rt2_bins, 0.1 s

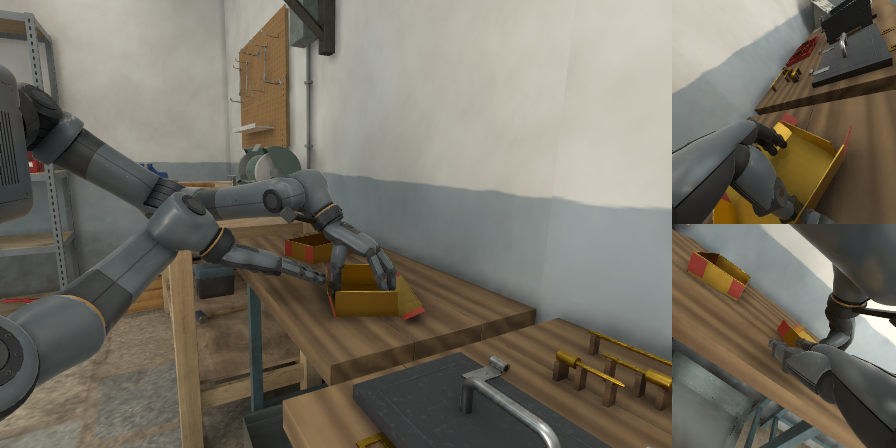R 504 68 -2, 20 4 -98, 97 14 20, 48, tips 72 87 86, 34 146 93, 6 156 98, -22 147 94. L 667 23 21, 3 -9 -100, -83 56 -7, 78, tips 15 -4 125, 28 -98 125, 6 -98 125, -17 -98 121. Base. Camera 461 -600 272, 25 95 -18, 97 -25 1

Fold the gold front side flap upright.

0 130 128 127 128 128 128 122 128 128 128 128 128 128 128 128 128 128 129 127 128 128 127 128 128 128 10 129 129 128 128 128 128 128 128 128 128 128 128 128 128 128
